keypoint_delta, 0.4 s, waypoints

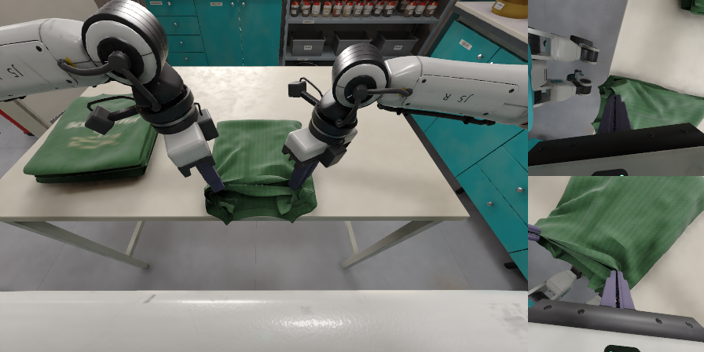R 76 383 247, -17 98 0, 84 15 53, 3. L -100 338 218, 14 99 -1, -42 6 91, 3. Base. Head 0 55. Camera 1224, 0 82 57, 100 0 0

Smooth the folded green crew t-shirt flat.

R501490499497499493503500501 L499500499502500498498501506 B500500500
